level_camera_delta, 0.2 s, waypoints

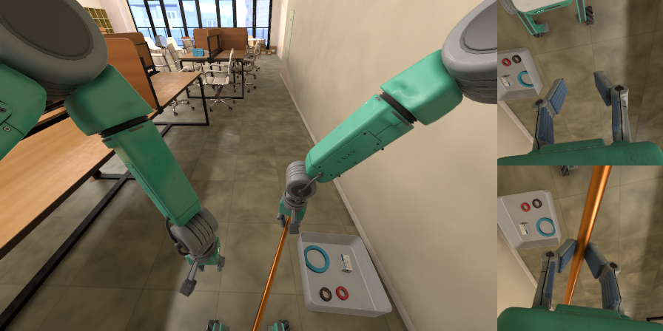R 131 516 298, 0 100 1, -91 0 42, 14. L -113 543 180, 0 100 0, -100 0 0, 40. Base. Head 0 40. Camera 1331, 0 65 76, 100 0 0

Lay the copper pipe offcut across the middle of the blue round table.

R500500501500500500486 L500501501500500500500 B519500499
